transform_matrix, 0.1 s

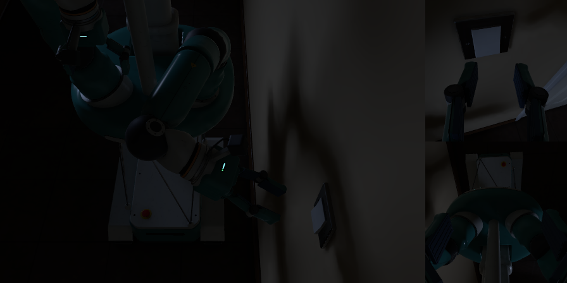R 371 -24 1214, 0 0 -100, 0 -100 0, 96. L 641 304 1175, 26 86 -43, 96 -28 1, 42. Camera 958 205 1790, -58 0 -81, 0 100 0
right matrix: 1.000 -0.001 -0.002 0.371 -0.001 -1.000 0.000 -0.024 -0.002 0.000 -1.000 1.214; gripper: 0.096
left matrix: 0.118 0.959 0.256 0.641 0.418 -0.282 0.864 0.304 0.901 0.005 -0.434 1.175; gripper: 0.042

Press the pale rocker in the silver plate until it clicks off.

right matrix: 1.000 -0.001 -0.001 0.371 -0.001 -1.000 0.000 -0.024 -0.001 0.000 -1.000 1.214
left matrix: 0.118 0.960 0.254 0.638 0.418 -0.281 0.864 0.290 0.901 0.004 -0.435 1.179; gripper: 0.075
